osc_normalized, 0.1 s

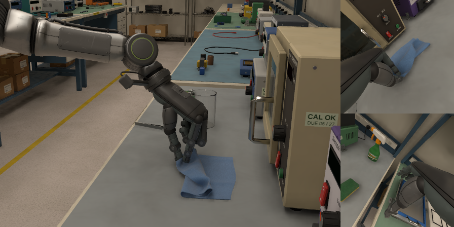R 688 -495 1092, 0 0 -100, 100 0 0, 114, tips 18 -13 147, 25 124 148, 5 125 149, -15 125 145, -33 123 122. L 599 659 879, 0 -1 -100, -98 19 0, 0, tips 18 -45 149, 19 -63 150, 7 -52 88, -12 -48 79, -25 -47 71. Camera 704 -190 1253, -15 94 -31, 99 16 1

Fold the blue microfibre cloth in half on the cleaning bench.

[0.001, 0.002, 0.001, 0.000, 0.000, 0.000, -1.00, 0.000, 0.000, 0.000, 0.000, 0.000, 0.000, 0.000, 0.000, 0.000, 0.000, 0.000, 0.000, 0.000, 0.000, 0.000, 0.008, 0.002, 0.071, -0.001, 0.003, 0.098, 0.99, 0.006, -0.010, -0.011, 0.000, 0.014, -0.011, 0.000, 0.000, -0.007, 0.000, 0.000, 0.000, 0.000, 0.000, 0.000]
